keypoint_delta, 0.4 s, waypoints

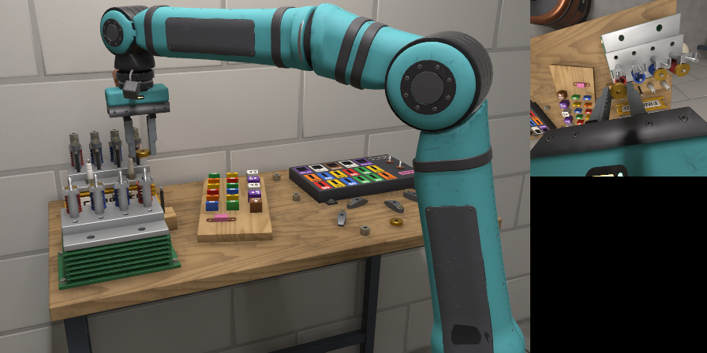R -239 313 989, 1 100 0, -93 1 -36, 28. Base. Camera 531, 0 35 94, 100 0 0

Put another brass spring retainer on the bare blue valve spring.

R451538496474501488525500508 B500500500
